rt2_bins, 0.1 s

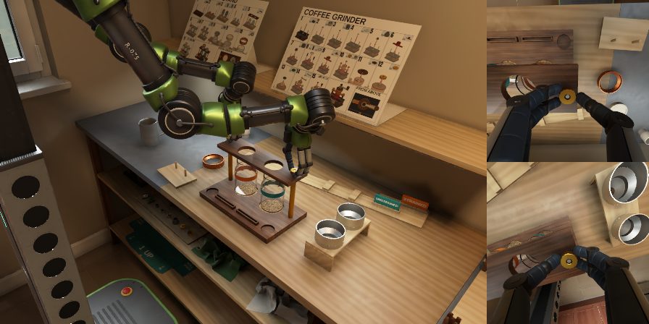R 512 -458 1024, 0 0 -100, -25 -97 0, 19, tips 0 -19 145, 12 17 147, -12 18 147. L 511 -168 1026, -1 0 -100, 11 99 0, 20, tips 0 20 145, 12 -18 147, -12 -17 146. Base. Camera -247 -1043 1623, 58 62 -52, 73 -68 0

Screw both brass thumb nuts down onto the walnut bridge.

0 128 128 128 128 128 92 249 128 132 127 128 125 126 128 126 127 128 128 128 126 128 86 250 128 124 126 128 131 127 128 131 126 128 128 128
